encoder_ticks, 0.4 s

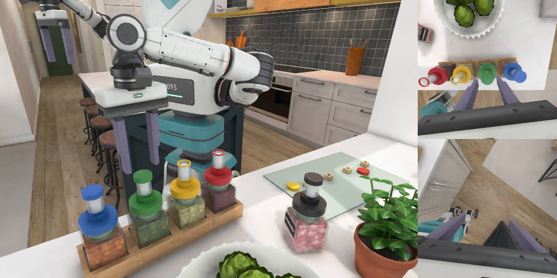R joints -5 136 34 81 -43 115 -162, 342 -378 408, 0 0 -100, 0 -100 0, 128. L joints 116 33 -97 66 -73 106 -74, 544 251 241, 0 0 -100, 95 -30 0, 54. Torso joints 393. Base. Camera 865 639 500, -77 -51 -39, -55 84 0
1993,3597,2432,2966,1555,3359,207,128,3366,2427,949,2797,1216,3250,1210,54,393,0,0,2048

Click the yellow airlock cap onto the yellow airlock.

1993,3598,2433,2966,1556,3359,208,128,3365,2428,949,2798,1215,3249,1209,54,393,0,0,2076
